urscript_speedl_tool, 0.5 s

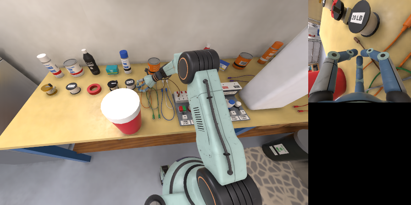R -118 583 549, -79 61 -2, 61 79 2, 8, tips 0 -14 144, 9 6 143, -10 6 143. Base. Head -5 55. Camera 639, 0 82 57, 100 0 0

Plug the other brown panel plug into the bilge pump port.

speedl(in_tool([-0.003, -0.033, 0.093, 0.00, 0.03, 0.03]), a=5)
rq_move(219)
set_thumb([0.000, -0.007, 0.003])
set_index([0.009, 0.006, 0.005])
set_middle([-0.010, 0.006, 0.005])
set_base([0.000, 0.000, 0.000])
set_head([0.00, 0.00])
